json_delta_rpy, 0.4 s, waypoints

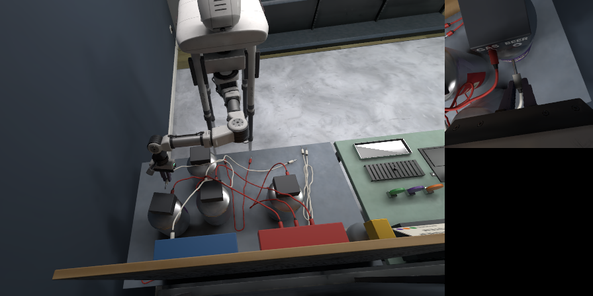R 690 -354 971, 30 -6 -95, -19 -98 1, 15. Base. Camera 1148 -26 1910, -54 -3 -84, 8 99 -9

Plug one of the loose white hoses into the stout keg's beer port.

{"arm": {"position": {"x": 7.3, "y": -0.5, "z": -4.1}, "rotation": {"roll": -0.1, "pitch": -0.3, "yaw": 0.2}, "grip": 0.00}}
